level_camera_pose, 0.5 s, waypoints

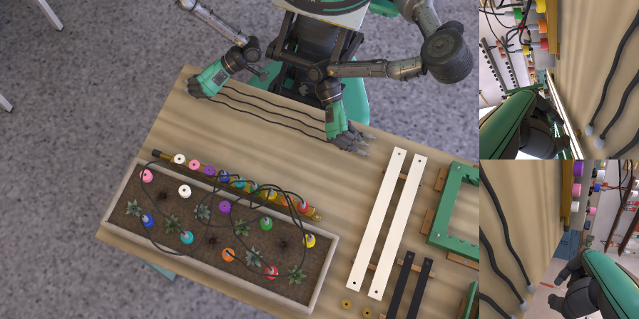R -228 1351 759, -74 59 32, -40 1 -92, 7, tips 15 31 124, 15 62 126, 6 44 74, -10 40 66, -22 40 59. L 227 1349 563, 74 58 -33, 40 0 92, 7, tips 15 -31 125, 15 -61 126, 7 -44 74, -10 -40 66, -22 -39 60. Base. Camera 1413, -6 93 36, 100 7 0
R443838440426559532460501408007t500500500i500500500m500500500r500500500l500500500 L557837391574558467540500592007t500500500i500500500m500500500r500500500l500500500 B500500500

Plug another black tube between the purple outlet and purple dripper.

R443850441425557533461501408007t500501500i501500500l500500499 L557850391575557467540500592007
